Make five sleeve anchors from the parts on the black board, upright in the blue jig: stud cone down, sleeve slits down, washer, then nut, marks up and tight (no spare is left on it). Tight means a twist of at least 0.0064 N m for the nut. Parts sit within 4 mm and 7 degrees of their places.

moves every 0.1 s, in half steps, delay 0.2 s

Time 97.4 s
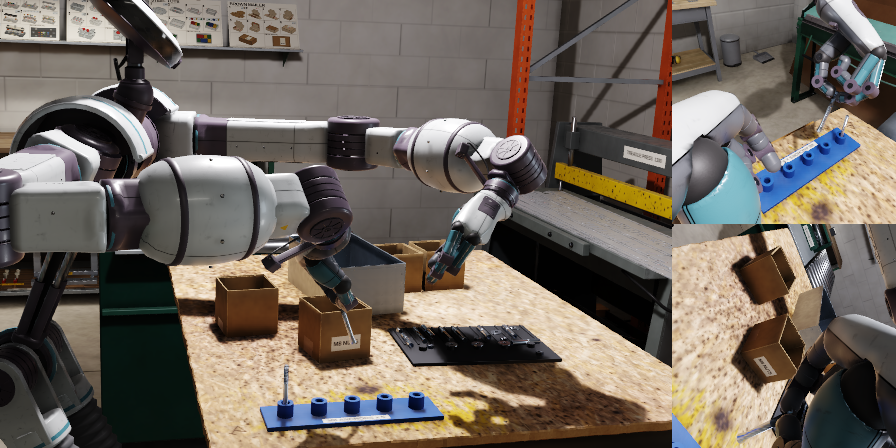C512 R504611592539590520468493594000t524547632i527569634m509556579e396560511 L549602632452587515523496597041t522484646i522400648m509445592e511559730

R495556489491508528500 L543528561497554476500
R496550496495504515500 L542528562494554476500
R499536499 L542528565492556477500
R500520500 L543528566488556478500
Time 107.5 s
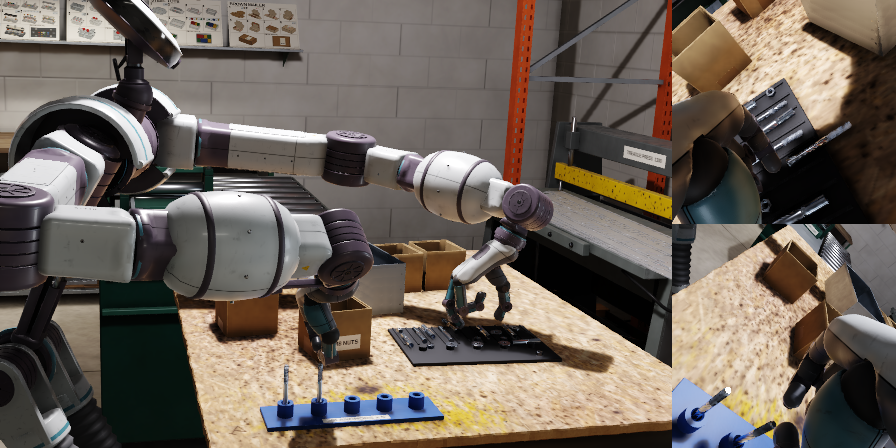C512 R499628588515598512476492597006t524539633i526577635m509554593e401564511 L579642689517598503597483519041t522484646i522400648m509445592e509571752

L477470525498500510500t502492488i503507488e498486527
L461488537497500517500t501490491i502509491e493498539
L459498541497500520500t501490496i502509496e490508542
L463502537497500517500t500491499i501510499
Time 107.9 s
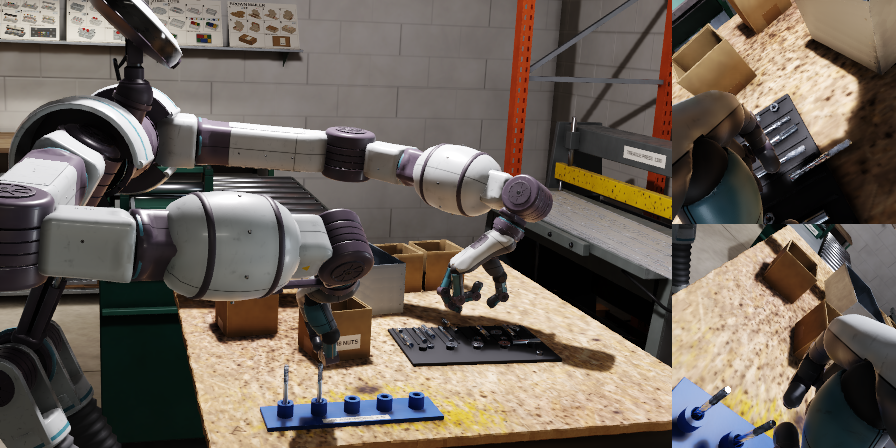C512 R499628587515598512476492597006t524539633i526577635m509554593e401564511 L575637692512599502597487519030t524477636i524407637m509445592e509569755

L474508525497500514500
L487512512498500510500i501505500
L496510504500500506500t500496499i500505500
Lt500502499i500502499
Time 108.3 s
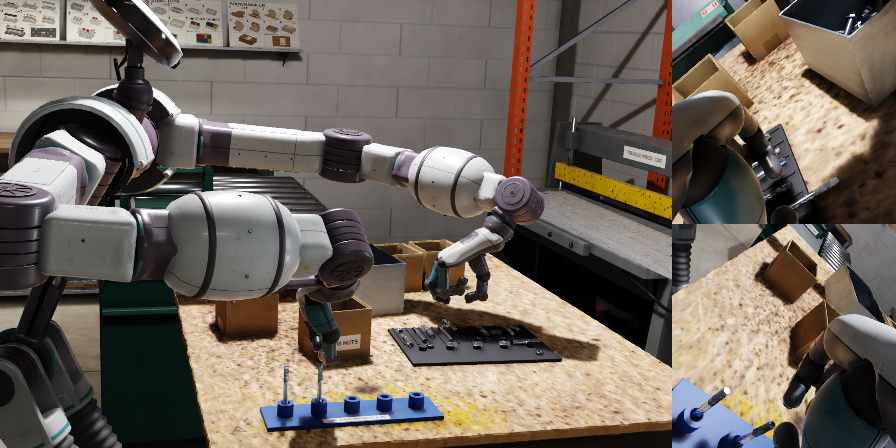C512 R499628588515598511476492597006t524539633i526577635m509554593e401564511 L568638699501600499598499519014t524466634i526418635m509445592e507572763

Lt501498498i501506498m500501498
Lt500501500i500501500m500500501
Lt500497501m500500501
L499502501t500499500i500500501
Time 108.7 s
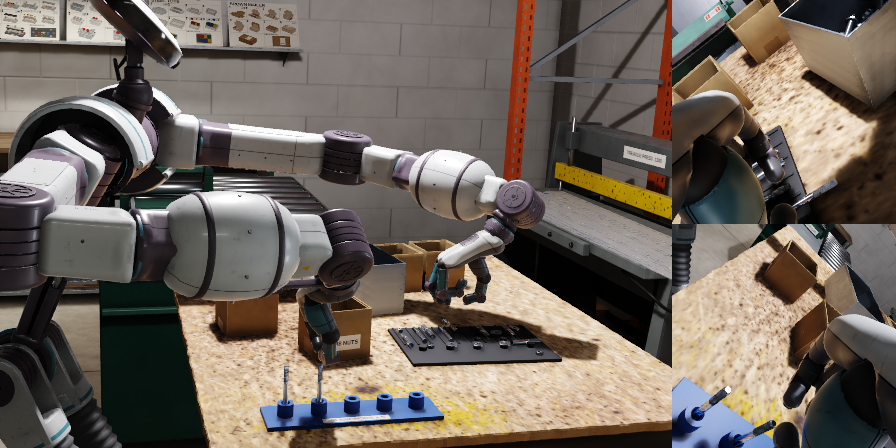C512 R499628588515598512476492597006t524539633i526577635m509554593e401564511 L568639699500600499598500519010t524465632i527423634m509446592e507572763

L494512503500498500500t501494498i501506498m500500497
L491524505499496501500t500498500i500499500m499500500
L490534510499494501500m500500501
L490540510500492500500
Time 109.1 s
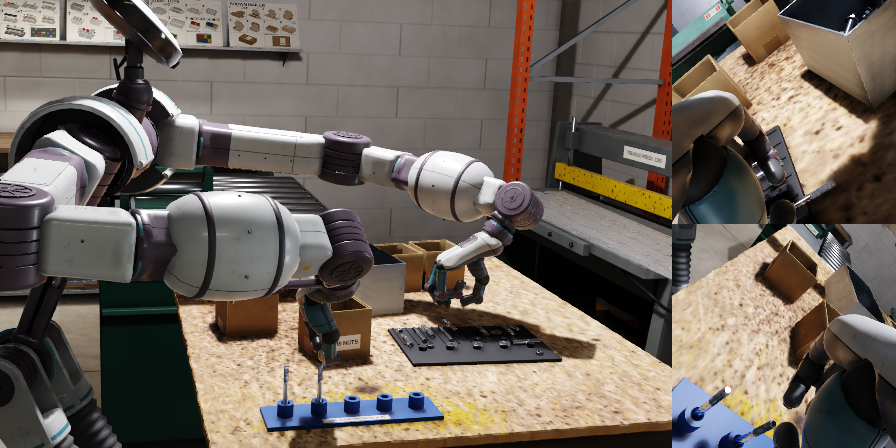C512 R499628588515598512476492597006t524539633i526577635m509554593e401564511 L567641700500600499598500521005t525461632i527426634m509446591e507574764

L490538507e495514513
L494530503e498508504
L499522501500498500500
L500516500
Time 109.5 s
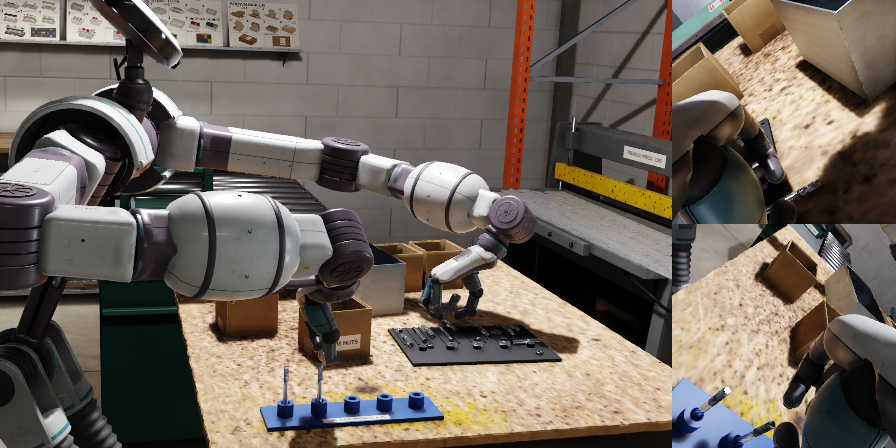C512 R499628588515598511476492597006t524539633i526577635m509554593e401564511 L565649701500600499597500524008t524462633i526422635m509446593e506577767

L500510500
L500506500
hold
hold
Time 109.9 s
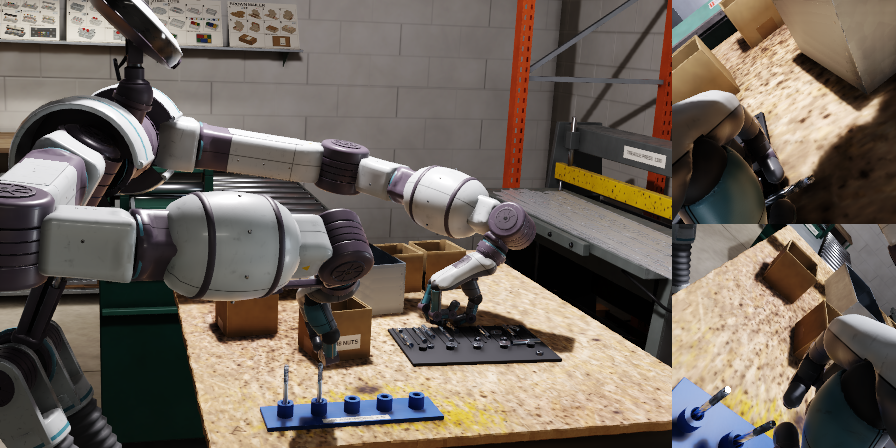C512 R499628588515598512476492597006t524539633i526577635m509554593e401564511 L565652701500600499597500525008t524462633i526422635m509446593e505579767

Lt500498500i500501500
Lt500495500i501505500
L500502500
Li500504500
L500502500t499497500i500504500
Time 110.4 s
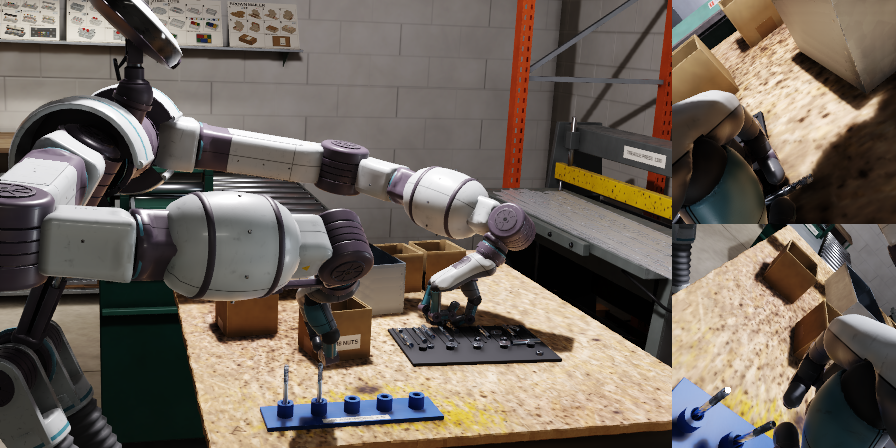C512 R499628588515598512476492597006t524539633i526577635m509554593e401564511 L565652701500600499597500525002t525458633i527425635m509446593e505579767

L500504500i500504501
Lt499497500i500504501
L501502499t500496500i501504501
Lt500496500
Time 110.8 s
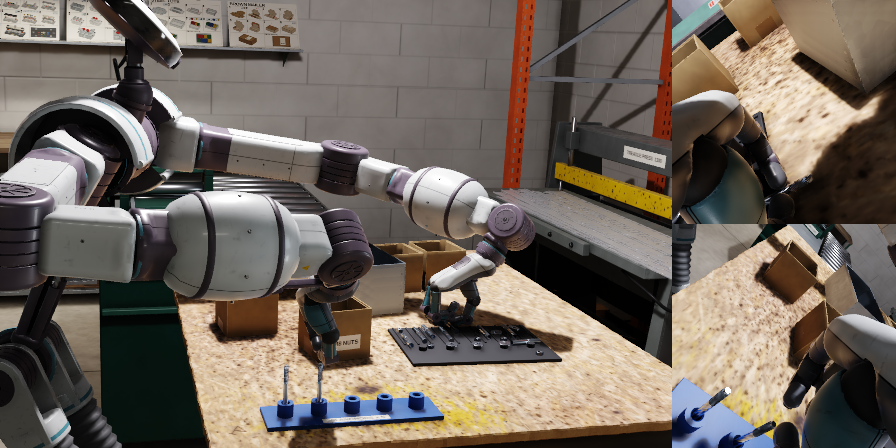C512 R498628588515598512476492597006t524539633i526577635m509554593e401564511 L565652702500600499597500525000t524456633i527429635m509446593e505579767

Lt500500499i500502498m500500499
L499502499t500498498i500503497m500500496
Li501504497
L500502500i501503499m500500496
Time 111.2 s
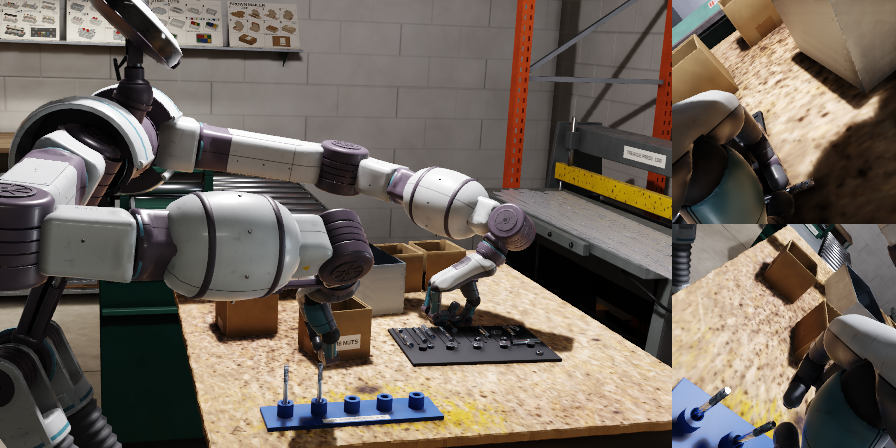C512 R499628588514598512476492597006t524539633i526577635m509554593e401564511 L565652701500600499597500525000t525455633i527432635m509445592e505579767

Lt499499500i500501500m500500496
Lm500500496
hold
Lt500498499i500502499m500500498
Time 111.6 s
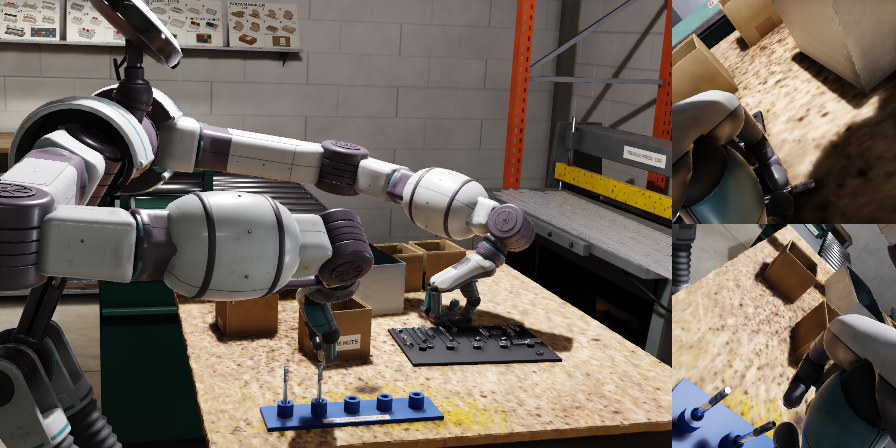C512 R499628588515598512476492597006t524539633i526577635m509554593e401564511 L565652701500600499597500525000t525455633i527432635m509445586e505579767

L501504499i500503499m500500498
Lt500497499m500500498
Lm500500497
Li501504498m500499497
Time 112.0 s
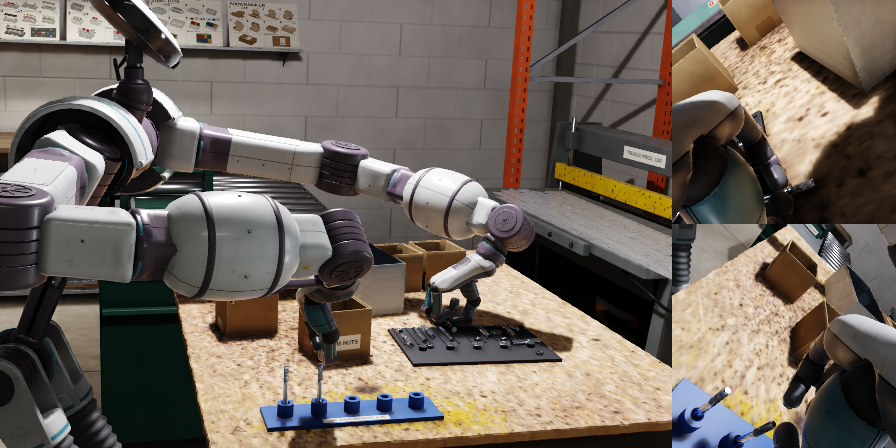C512 R499628588515598512476492597006t524539633i526577635m509554593e401564511 L565652701500600499597500525000t525454632i527432635m509445584e505579767

Lt500497499m500499497
Lm500499498
R500496500 L500502500
R501478501501500499500 L500498500
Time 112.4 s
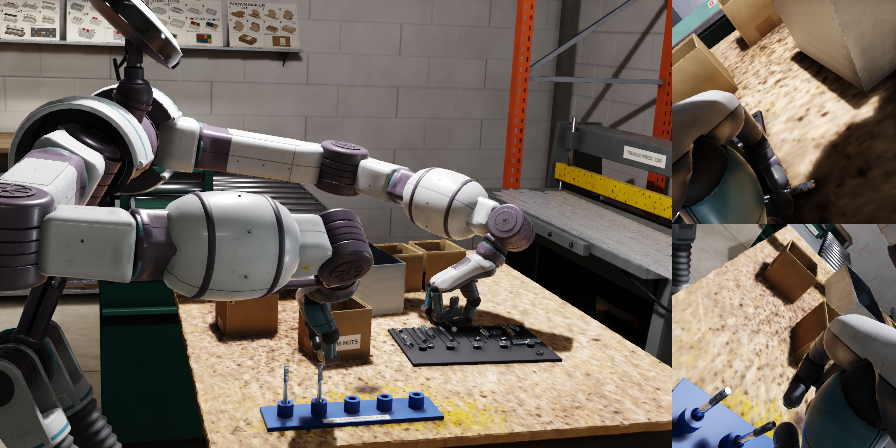C512 R499628588515598512476492597006t524539633i526577635m509554593e401564511 L565652701500600499597500525000t525454632i528432635m509444580e505579767

R504456504500500494500 L500492500
R513436523498498483500 L500484500i500503499m500500499
R525428545494494470500 L500476500t500498500i500501500m500501501
R536424559494494462500 L499462499t500499500m500501503
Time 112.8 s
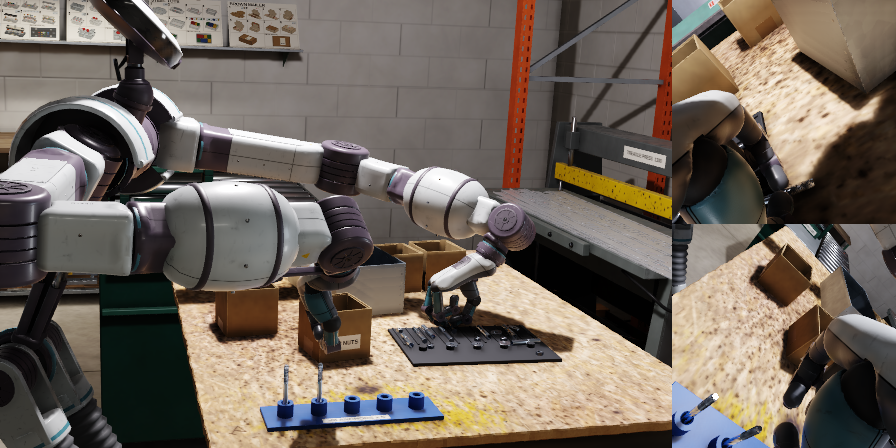C512 R500620589520597511475494597006t524539633i526577635m509554593e400562511 L565651701500600499597500525000t524454633i528433635m509444579e505579767

R542426565496494457500 L497444494501498501500m500501504
R545426568496492455500 L491422476506494503500i500502499m500500504e506458495
R545428568496492455500 L483406453508488503500e509448483
R543430564494492456500 L478398436513482505500e511448471
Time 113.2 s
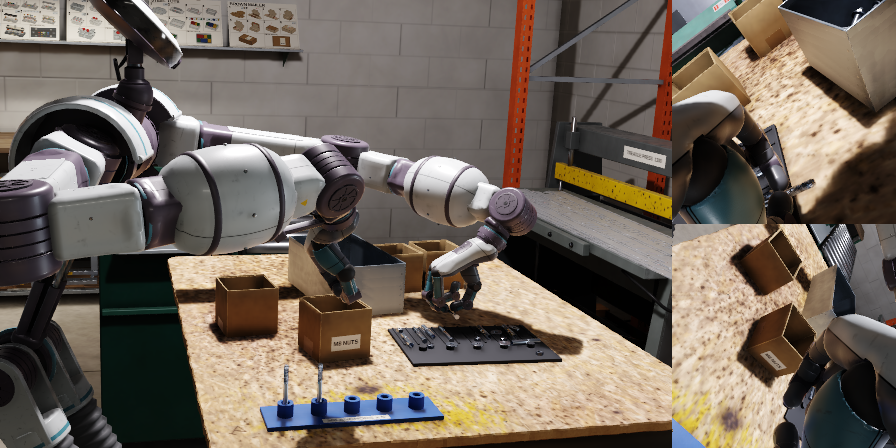C512 R510603603547588508471507595006t524539633i526577635m509554593e405563511 L564639700499600501596501527000t524454633i527432636m509445583e506573768

R539434559496494457500 L473404424517476509500e513456458
R537444554496494463500 L467424410521466516500t501498499i501503498e515466440
R531452545498494469500 L466442400523458519500t501497499e514476430
R524462535499496476500 L467456391528452521500m500500499e512484423
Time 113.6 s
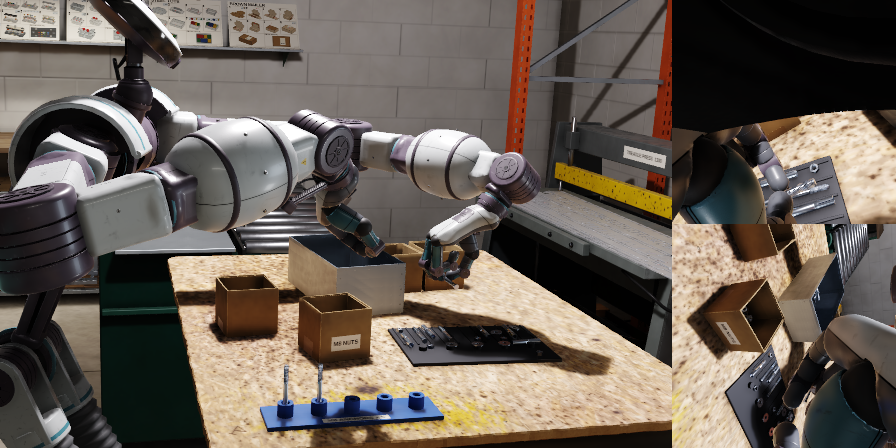C512 R519590614568573508470518594006t524539633i526577635m509554593e411564512 L559621687494599510591501540000t524454633i527432636m509445584e508565762

R516476523498498483500 L465466390529450522500t500496499i500504498m500500497e510492422
R508488512499498490500 L462468390528450524500m500500496e507494428
L464466391525450526500e502494435
L464470394520450530500m500499498e500504442
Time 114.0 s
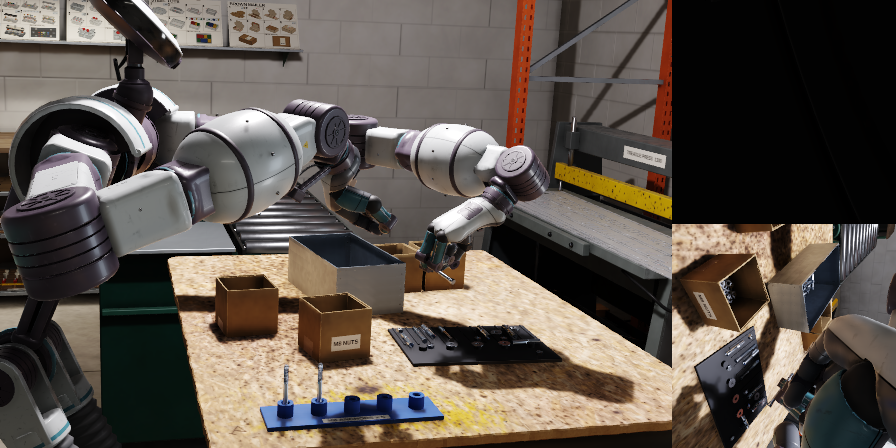C512 R524582621579561508471525592006t524539633i526577635m509554593e418566514 L550610662469592526568502573000t525454633i527432636m509445582e511560742

L464470397516450532500m500499498e500510459
L466470400513450532500
L466472406510452531500e499534484
L470474416510456529500e497542494
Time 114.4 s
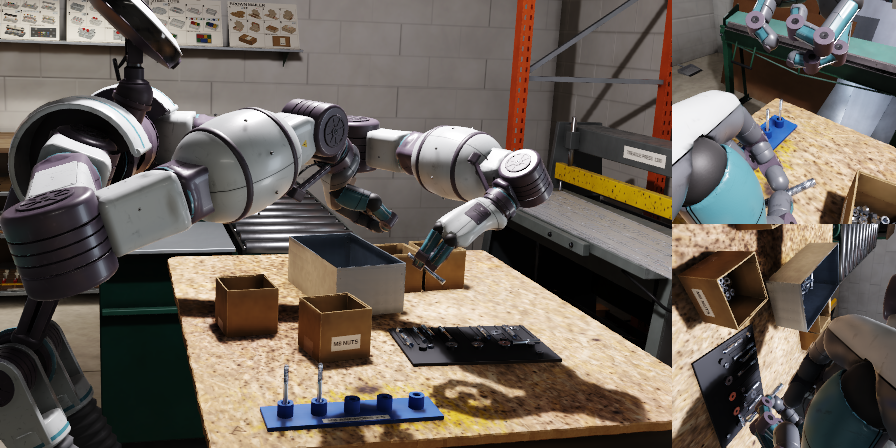C512 R524583621579561509471525592006t524539633i526577635m509554593e418566514 L541603639441578522538502593000t524454633i527432636m509444579e511561731

L474480431508462526500e497546503
L480486447504470519500e500536508
L487490463501478513500
L494496481501488507500
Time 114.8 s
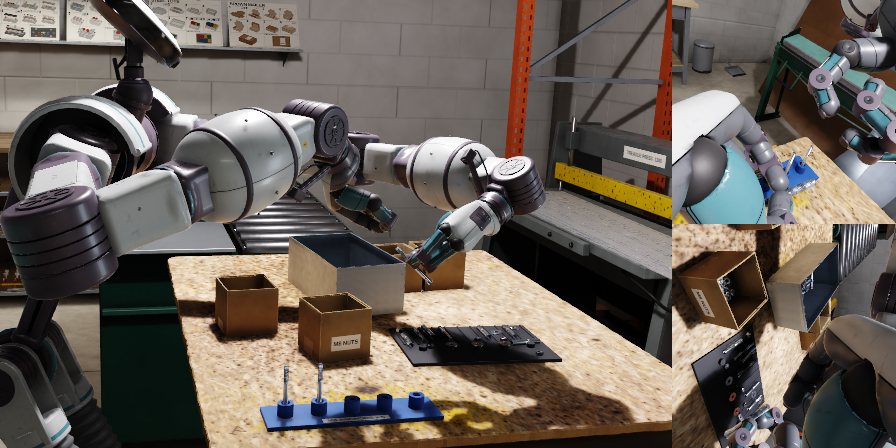C512 R524582621579561509471525592006t524539633i526577635m509554593e418566514 L534597623424564509511500599000t524454633i527432636m509444579e510569730

hold
Lt501498499i501503498m500501501
Lm500501503
Lm500501504
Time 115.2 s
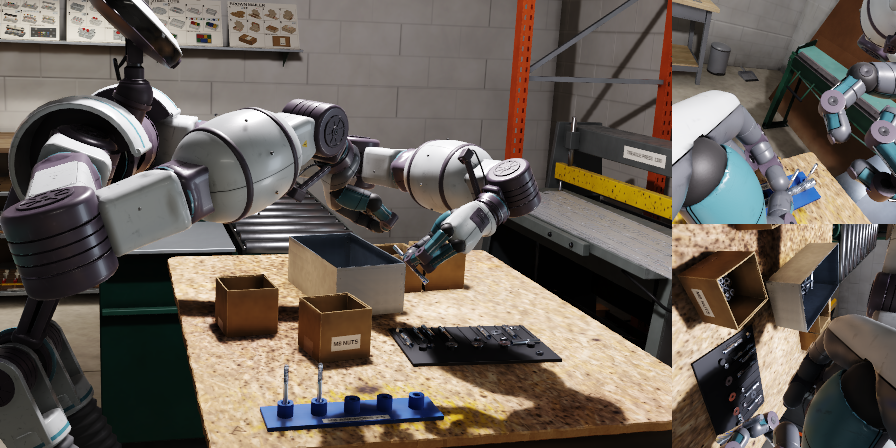C512 R524582621579561509471525592006t524539633i526577635m509554593e418566514 L533596621422562506506499600000t525454633i527432636m509444579e510570730

Li500502499m500501504
R500502500 Lt500498499
hold
R500502500
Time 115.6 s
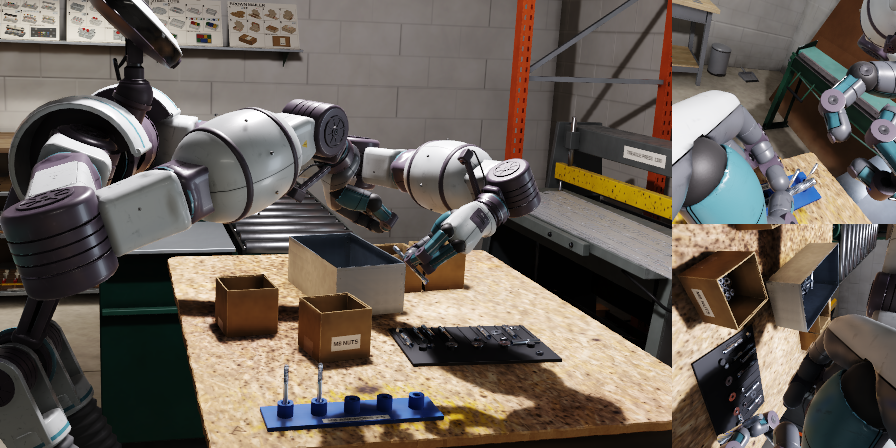C512 R524582621579561509471525592006t524539633i526577635m509554593e418566514 L533596621422562505506499600000t525454633i528432636m509446583e510570730

hold
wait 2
R506514503
R513530505500502497500 Lm500500501
R520538506
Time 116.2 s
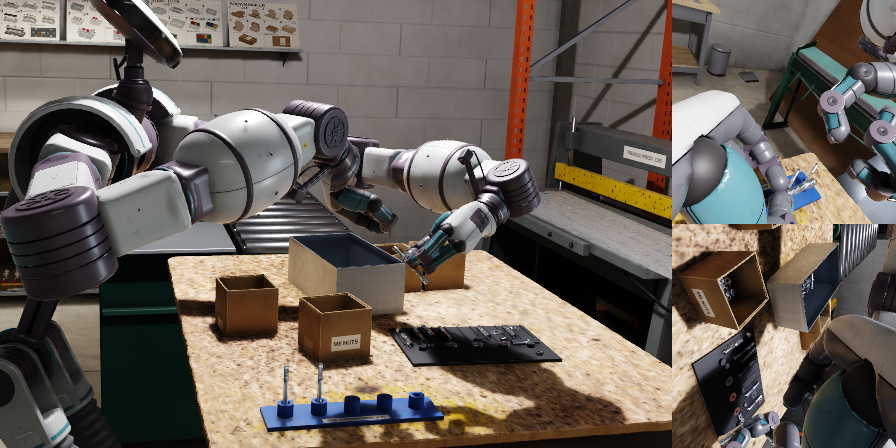C512 R524583621579561509471525592006t524539633i526577635m509554593e418566514 L533596621422562505506499600000t525454633i527432636m509446584e510570730

R523536504
R523528501499500499500
R518522499e507502502
R511512500
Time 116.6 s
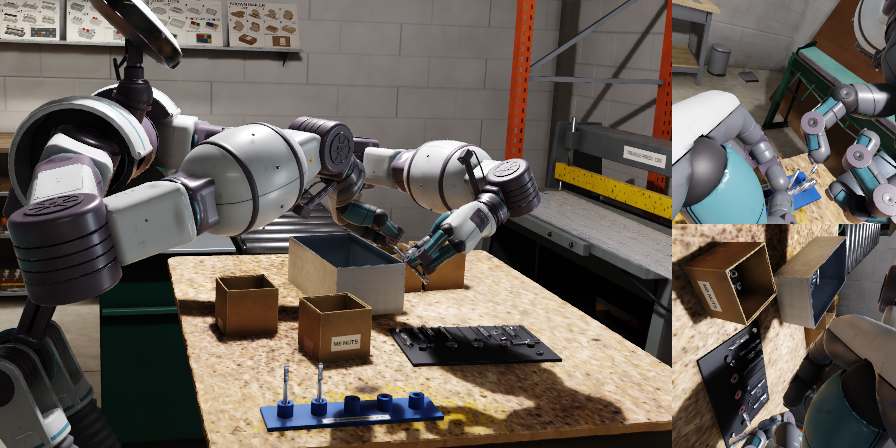C512 R528591622580560508472525593006t524539633i526577635m509554593e420569514 L533597621422562505506499600000t525454633i527432636m509446585e510570730

hold
hold
hold
Rt500501500i500498500
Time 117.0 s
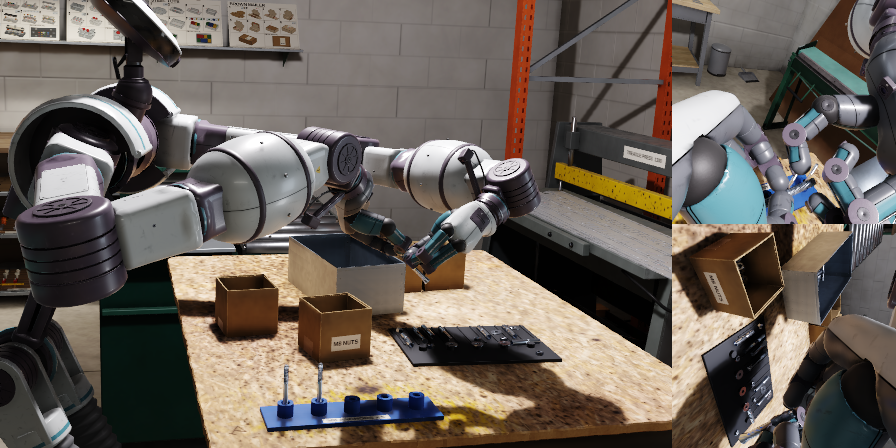C512 R530593622580560508472526592006t524539633i526577635m509554593e421568515 L533597621422562505506499600000t525454633i527432636m509446585e510570730

Rt500505500i500495500
R499500499
Ri500495500
Rt500502500i500495500
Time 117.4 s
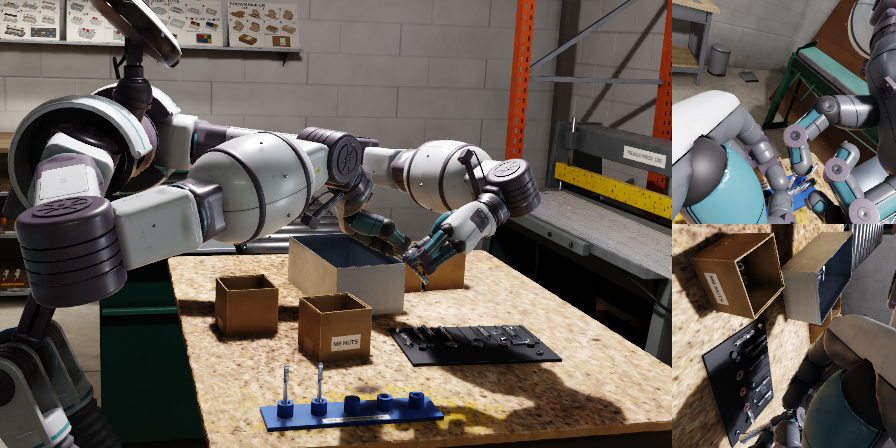C512 R530593622580560508472526592000t524543633i527573635m509554593e421568515 L533597621422562505506499600000t525454633i527432636m509446585e510570730

Rt500502500i500495500
Rt500503501i500500499
Rt500500499i500498499m500500499
Rt501503498i501495497m500500497
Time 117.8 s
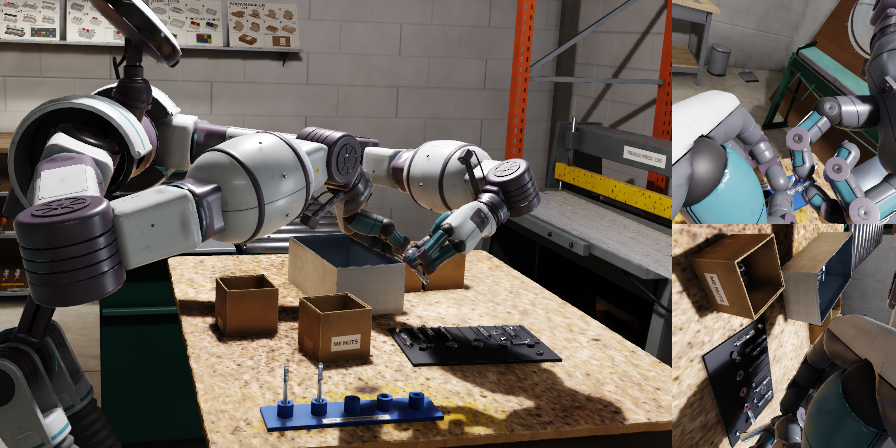C512 R530593622580560508472526592000t524545633i527570636m509554593e421568515 L533597621422562505506499600000t525454633i527432636m509446585e510570730

Rt501506496i501492496m500499496
Rm500500496
Rt501507497i501493497m500500496
Rm500500496
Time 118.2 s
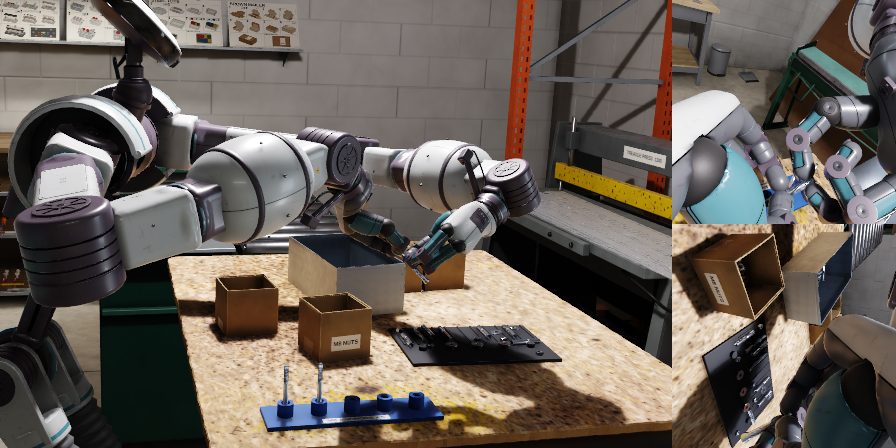C512 R530593622580560508472526592000t524546632i527568635m509554589e421568515 L533596621422562505506499600000t525454633i527432636m509446585e510570730

Rm500500496
Rm500500496
Rt501507497m500500496
hold
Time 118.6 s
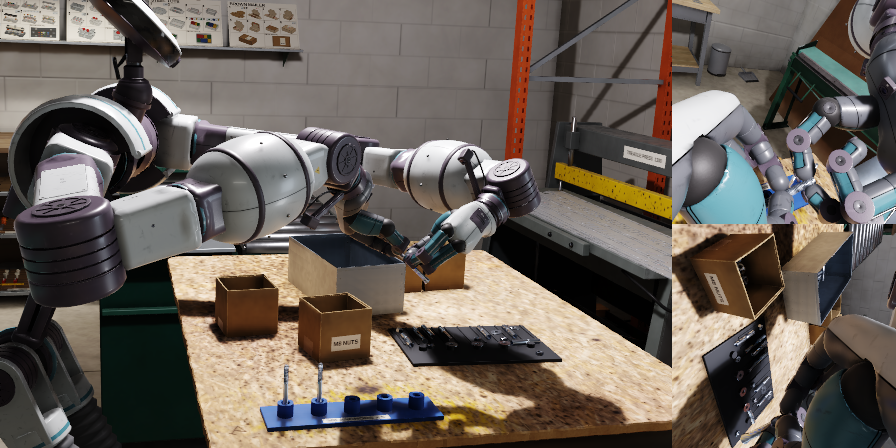C512 R530593622580560508472526592000t524546632i527568635m509554584e421568515 L533596621422562505506499600000t525454633i527432636m509446585e510570730

Rm500500497 Lt500499499
Lt500499500i500501500
Rm500501498 Lt500501500i500499500
hold
Lt500502500i500499500
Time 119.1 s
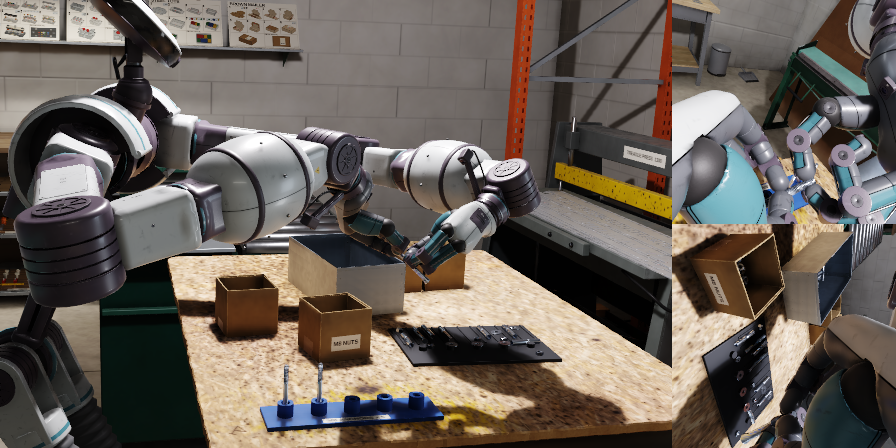C512 R530593622580560508472526592000t524546632i527568635m509554580e421568515 L533596621422562505506499600000t525454633i527432636m509446585e510570730

Lt500502500i500499500
Lt500503500i499497500
Lt500506500i499491499m500500502
Lt500509500i499488499m500500505
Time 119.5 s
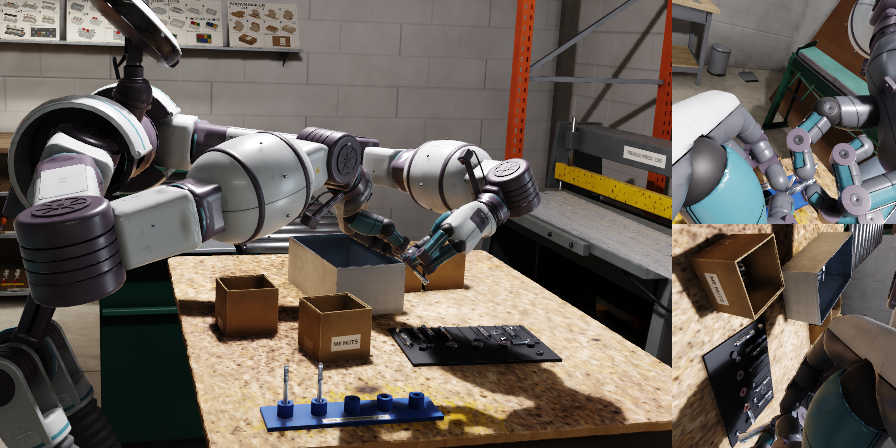C512 R530593622580560508472526592000t524546632i527568635m509555579e421568515 L533596621422562505506499600000t525456633i527430636m509446585e510570730

Lt500511502i499489500m500500506
Lt500511501i499490500m500500505
Lt500510501i499491500
Lt499511504i498490502m499500502
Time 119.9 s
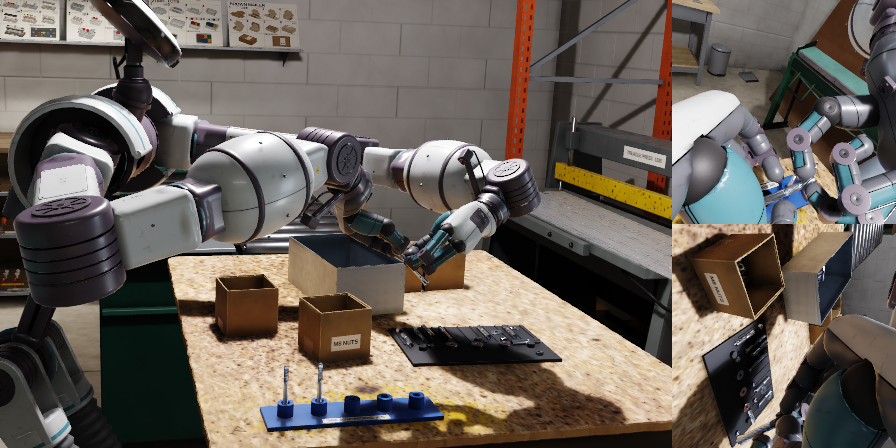C512 R530593622580560508472526592000t524546632i527568635m509555579e421568515 L533597621422562505506499600014t525466634i526417635m509446590e510570730

Lt496511510i498492506
Lt495511514i497491512
Lt498505508
Lt500502502i499496505
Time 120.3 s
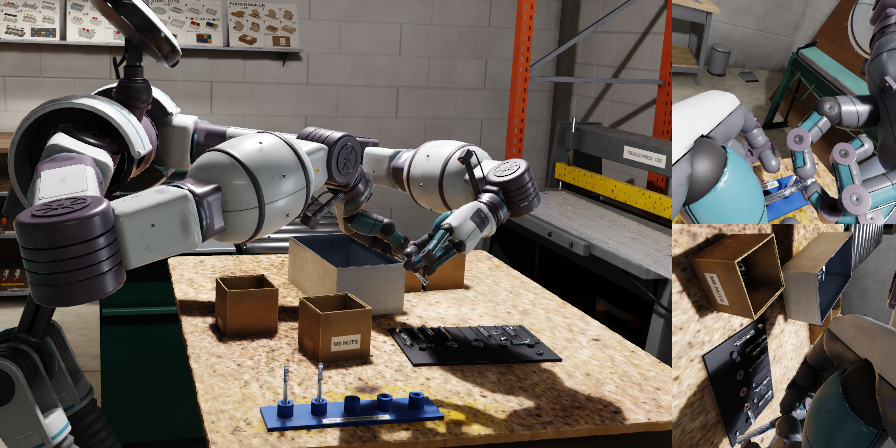C512 R530593622580560508472526592000t524546632i527568635m509555579e421568515 L533597621422562505506499600034t522480642i523405640m508446593e510570730

hold
hold
hold
L504496499
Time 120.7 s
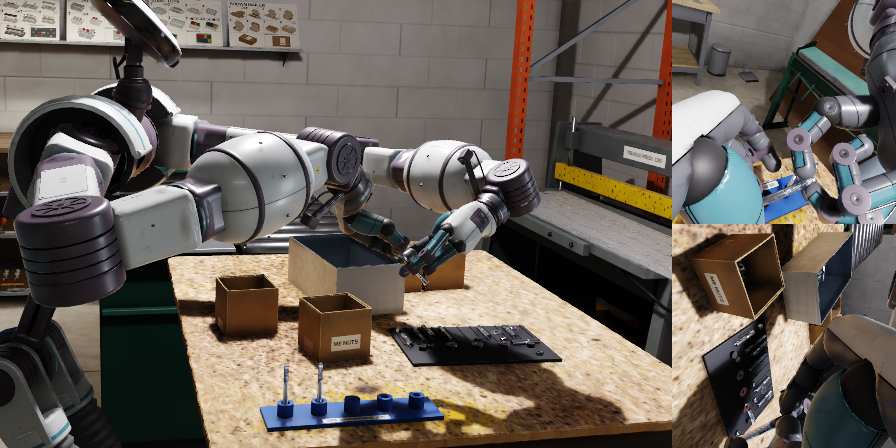C512 R530593622580560508472526592000t524546632i527568635m509555579e421568515 L533597621422562505506499600041t521484647i522400648m508446593e510570730

L520484498
R497500500 L538472500501498499500
R483504497500500503500 L555476517503484492500
R466510490500502508500 L560490537506468483500
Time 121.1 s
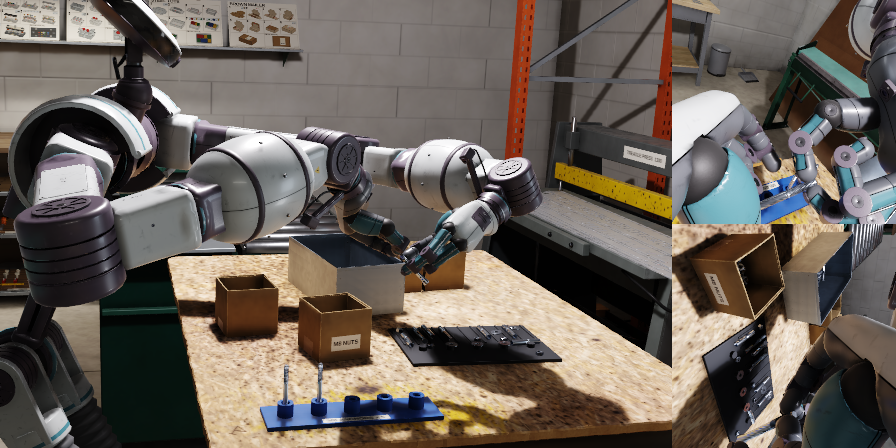C512 R530593622580560508472526592000t524546632i527568635m509555579e421568515 L536594620422562505506499600041t521484647i522400648m508446593e510568727

R466520472502504523500 L555508561508456479500e502472625
R473526454506506538500 L546520569509448475500
R481534439507506548500 L542530571512446475500
R485538429507508554500 L543532566514446474500
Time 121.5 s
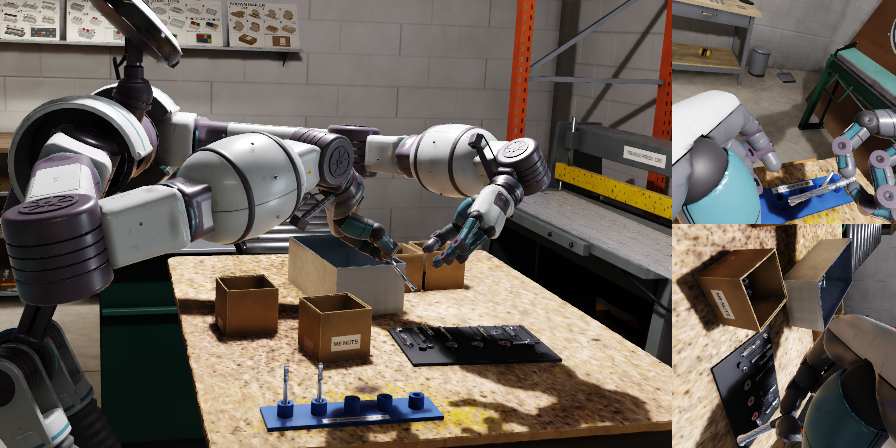C512 R524596617573568507471521593000t524546632i527568635m509555579e415567513 L548594628430571491482495598041t521484647i522400648m508446593e510562747

R485548423507508554500 L543534564516446476500e472442614
R484556425507508554500 L540532564519444479500
R484564430507508551500 L538530563520444481500
R486568442504508545500 L539530562523446481500
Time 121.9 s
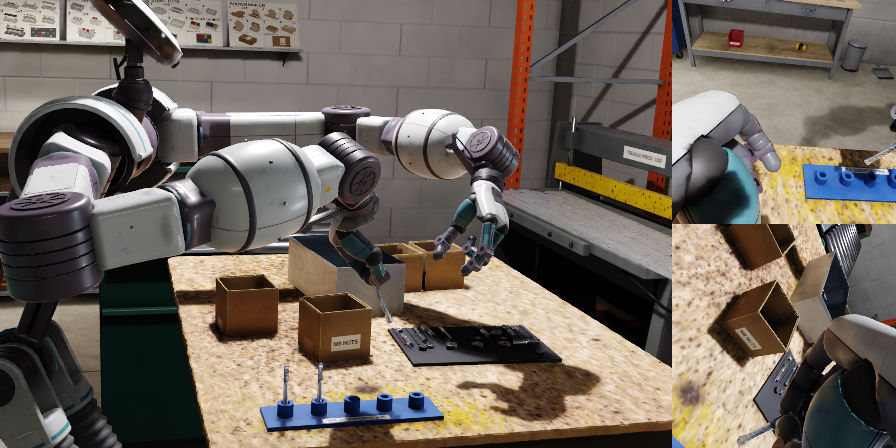C512 R518606603544590509471505596000t524546632i527568635m509555579e415568513 L558601641450583476445490583041t521484647i522400648m508446593e505551771

R490570457503506533500 L541532561526448484500e474398519
R495564472501504521500e507506502 L542534559526446487500
R498554486500502511500 L542534559529446490500
R502536496 L542532559530446494500
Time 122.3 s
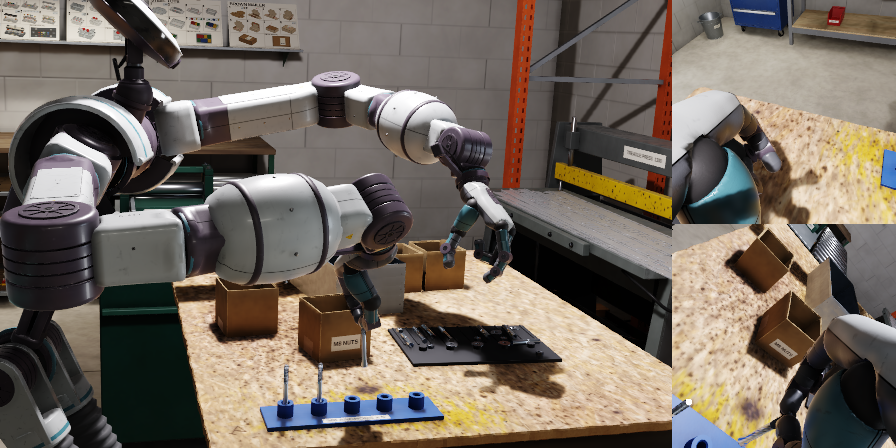C512 R514620592517598511476493597000t524546632i527568635m509555579e416570514 L568608654470592475416487553041t521484647i522400648m508446593e500532776

R500520500 L545536559531446495500
L546542561531448498500
R500502500e500498500 L548556562530452500500e514500451
L548572560527456499500e523532457
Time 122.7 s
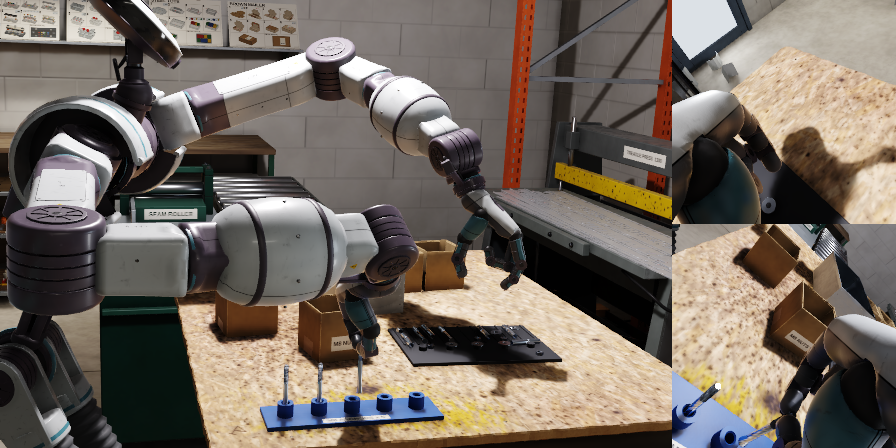C512 R514627591514598511476492597000t524546632i527568635m509555579e417571514 L576614665480596483403483519041t521484647i522400648m508446593e499521770

L535580546520468501500e526558475
L526574531513480499500e522558485
L511568517
L504542504
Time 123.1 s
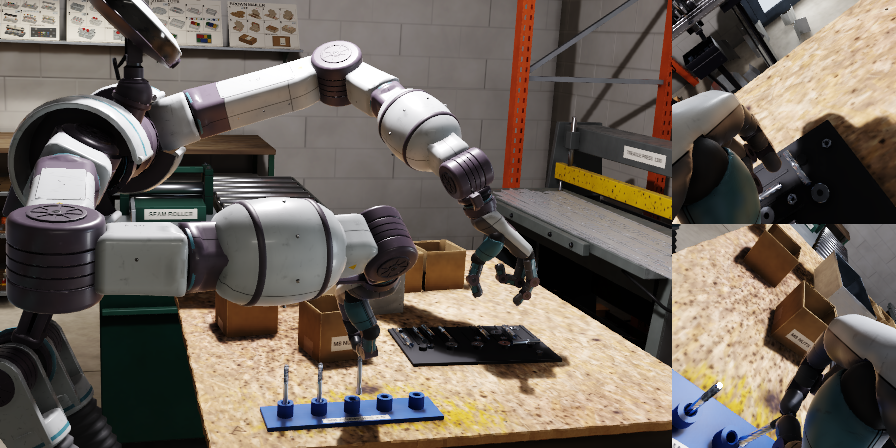C512 R514627591514598511477493597000t524546632i527568635m509555579e417571514 L586629678482598494403482484041t521484647i522400648m508446593e504530762

L496526501503500500500
hold
L500500500500500500500
hold
